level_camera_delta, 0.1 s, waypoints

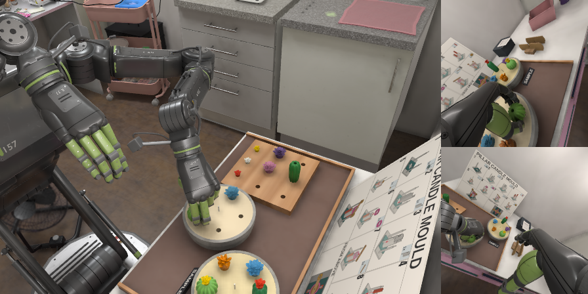R -237 426 474, 0 100 0, 79 0 -61, 96, tips 15 -12 123, 21 106 124, 4 106 125, -13 107 122, -28 104 102. L -93 662 528, -1 100 -1, -39 0 92, 35, tips 14 -21 124, 24 -70 125, 6 -71 124, -10 -43 56, -22 -42 51. Camera 738, -4 66 75, 100 6 0

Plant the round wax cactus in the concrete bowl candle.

R500500500500500500500 L500501500500499499486t500495499i500502499m500502499r500500500l501501501
